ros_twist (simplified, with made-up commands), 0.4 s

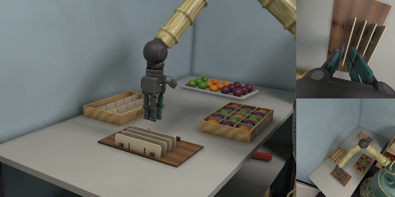R 676 93 892, 0 0 -100, 28 96 0, 20. Base. Camera 255 1309 1321, 33 -90 -28, -94 -35 3

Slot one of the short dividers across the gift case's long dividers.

twist: {linear: {x: -0.014, y: 0.016, z: -0.019}, angular: {x: 0.01, y: 0.01, z: 0.11}}
gripper: {position: 0.020}
cmd_vel: {linear: {x: 0.000, y: 0.000}, angular: {z: 0.000}}
